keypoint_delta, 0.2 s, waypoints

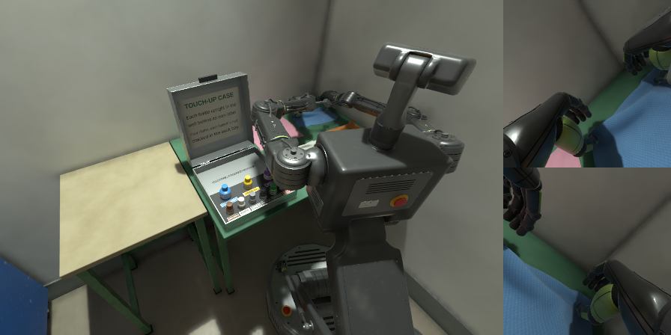R 398 669 1241, -12 88 46, -33 -48 81, 35, tips 15 22 124, 21 72 125, 4 72 125, -12 72 122, -28 74 109. L 240 657 1162, -6 91 40, 14 41 -90, 35, tips 15 -22 124, 21 -72 126, 4 -72 125, -12 -72 122, -27 -74 109. Base. Camera 1497, 0 68 73, 100 1 0

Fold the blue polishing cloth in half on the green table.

R497502505501501497498497504t500500500i500500500m500500500r500500500l500500500 L499499501t500500500i500500500m500500500r500501500l500500500 B500500500
